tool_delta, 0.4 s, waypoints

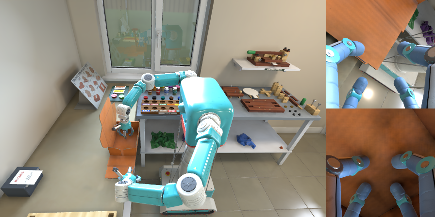R -218 861 877, 0 100 0, -4 0 100, 40, tips 0 -27 123, 26 0 123, 0 27 123, -26 0 123. L -135 855 547, -1 67 74, 0 -74 67, 55, tips 0 34 123, 34 0 123, 0 -34 123, -34 0 123. Base. Camera 877, 3 58 81, 100 -5 0

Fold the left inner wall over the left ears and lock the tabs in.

R500501510499500500505t500496501i503500501m500500500r498500502 L503520526500500500501t500501500i500500500m500500500r500500500 B500500500
